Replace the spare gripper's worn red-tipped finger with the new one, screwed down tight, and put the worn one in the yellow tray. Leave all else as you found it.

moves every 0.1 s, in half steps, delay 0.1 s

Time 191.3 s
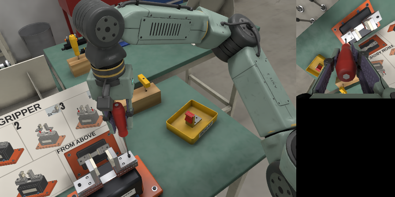C542 R476599341500600499400500496026e549572383

R500502500500390500500e482522506
R498502501500394500500e493506501
R500498500500392500500e496498498
R499498498500392500500e502492496
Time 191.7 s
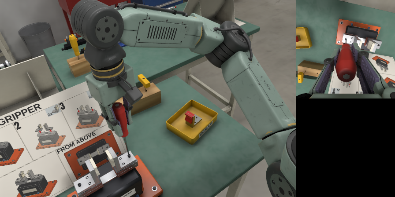C542 R476599341500600500435500424026e545577384

R499500498500394500500e499498498
R500500500500390500500e497502500
R500500500500392500500e503494498
R500500500500392500500e499498498
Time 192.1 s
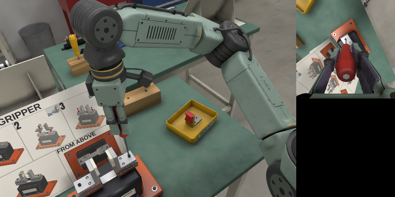C542 R476599341501600500509500400026e545577384

R502500499500394500500e498502501
R500500497500392500500e504494499
R499500498500390500500e499498498
R500498500500392500500e498504501
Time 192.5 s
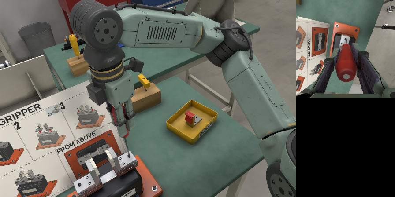C542 R476599341501600501578500437026e545576384

R500500500500390500500e501504502
R502500499501392502500e503500500
R502500499500392500500e504500502
R501500502500392500500e504500502
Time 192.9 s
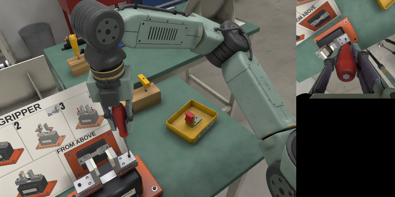C542 R476599341500600501599500513026e545577384

R501500502500394500500e501502502
R500498500500392500500e503500500
R500498500500392500500e503498500
R500500500500390500500e501500502
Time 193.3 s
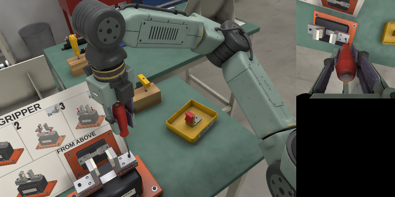C542 R476599341499600500560500580026e545577384

R501500502500392500500e501502502
R501500502500394500500e491516505
R500500500500410500500e484526505
R500500500500428500500e487516503
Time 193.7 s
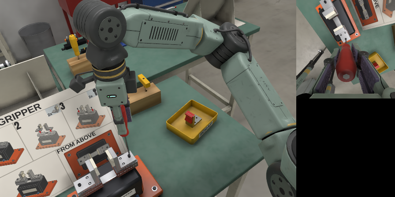C542 R476599341499600500486500599026e545578385

R500500500500458500500
hold
R500500500500498500500
hold
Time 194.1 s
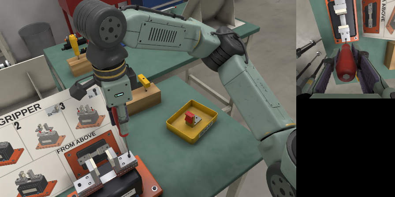C542 R476599341499600500461500592026e543581385

hold
R499504498
R499508498
R499514498
R500516500500504500500
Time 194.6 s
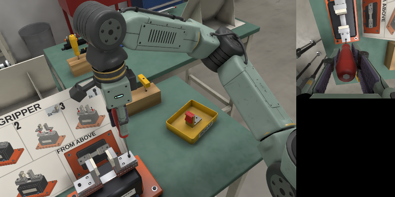C542 R476601341499600500461500592026e543582385

R500510500500528500500e513490500
R500506500500556500500e522474495
R500506500500582500500e529464492
R500506500500598500500e531456488
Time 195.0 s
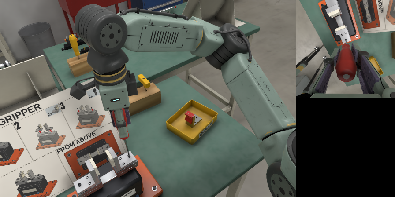C542 R476602341499600500487500599026e545579385

R498506501499610498500e532450482
R498506501499608498500e520466487
R500506500502608499500e511480491
R500506500502608499500e500494497
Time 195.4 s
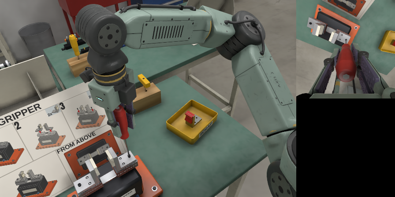C542 R476602341499600500561501579026e551571382

R500506500500610500500e496502501
R501506502499608498500e496502501
R501506502499608498500e497502500
R500506500499612498500e497502500
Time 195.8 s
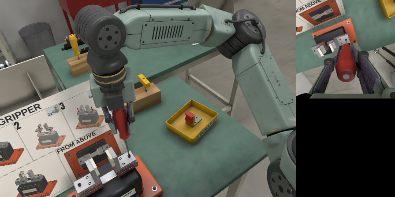C542 R476602341499600501599501511026e551570382

R500506500499610498500e497500500
R500506500499608498500e497500500
R501506502499612498500e500502500
R501506502499612498500e500502500
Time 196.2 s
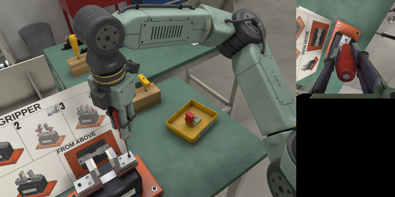C542 R476602341500600501577501436026e551569382

R501506502499610498500e500504503
R500506500499610498500e497508505
R502506499499608498500e501502502
R502506499499608498500e503500500
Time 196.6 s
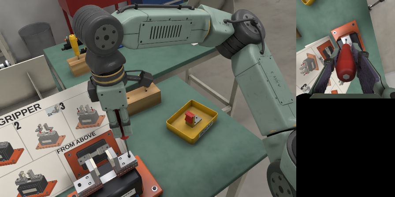C542 R476602341501600501506501400026e551569382

R502506499497610500500e501508504
R500506500497612500500e498512507
R500506500497608500500e504502502
R502506499498610501500e504502502
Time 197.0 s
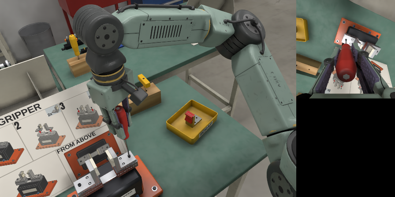C542 R476602341501600500433501426026e551570382

R502506499500610500500e501506504
R500506500499610498500e501506504
R500506500497612500500e502504503
R502506499500606500500
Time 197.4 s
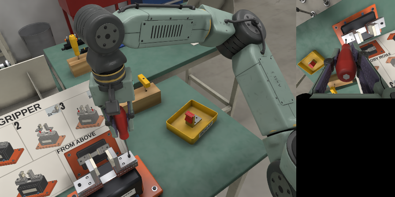C542 R476602341500600499400500498026e551570382

R499506498500592500500e511486494
R499504498500572500500e503500500
R500494500500542500500
R500482500500512500500
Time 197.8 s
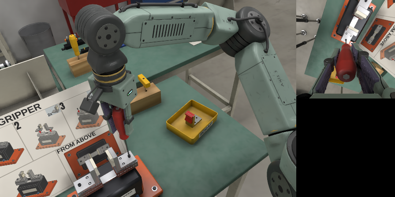C542 R476602341500600499417500555026e553568381

R500482500500476500500
R500492500500444500500
R500500500500418500500e478534515
R500502500500400500500e477534513
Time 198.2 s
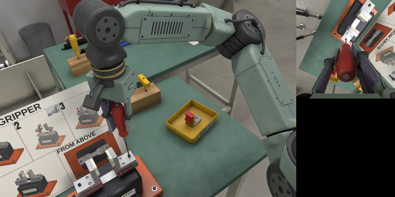C542 R476599341500600499405500532026e551570382

R500500500500394500500
R498500501502392499500e478526507
R498500501502392499500e490508500
R500500500502390499500e499498498
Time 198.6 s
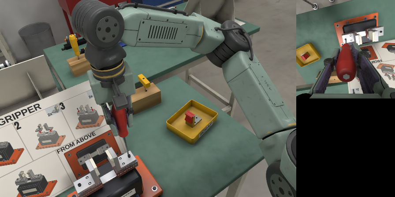C542 R476599341500600499410500456026e546577384

R500500500500392500500e500498500
R500500500499394498500e500498500
R500500500500390500500e499498498
R500500500500392500500e502498499
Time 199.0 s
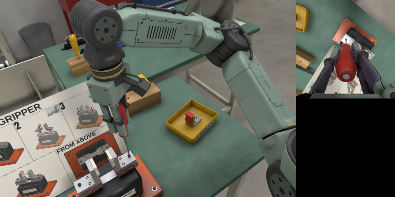C542 R476599341501600500469500405026e545577384

R500500500500390500500e496504501
R500500500500392500500e497502500
R499500498500392500500e503494498
R499498498500394500500e499498498
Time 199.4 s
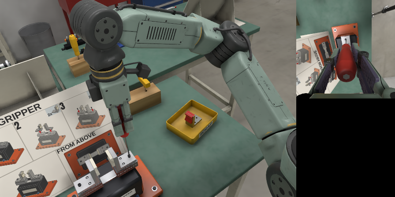C542 R476600341501600500548500412026e545577384

R500498500500394500500e500500500
R500500500500392500500e504496499
R500500500500390500500e501502502
R502500499500392500500e501502502
